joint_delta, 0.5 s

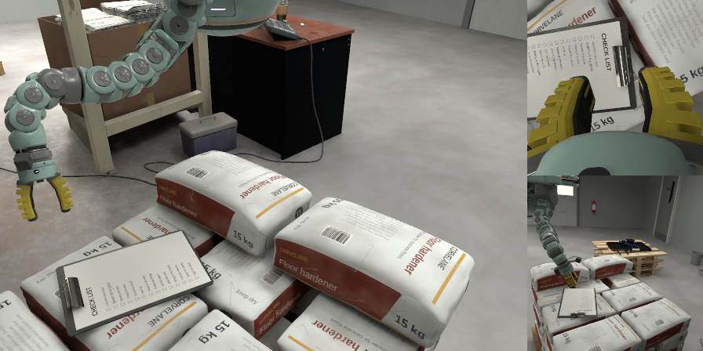R joints 79 14 -27 11 -9 -32 103, 651 -209 892, 37 29 -88, 61 -79 -1, 43. Torso joints 652. Camera 1286 340 1412, -84 -14 -52, -17 99 0

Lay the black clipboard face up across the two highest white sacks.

R500500498502497497501499 T443
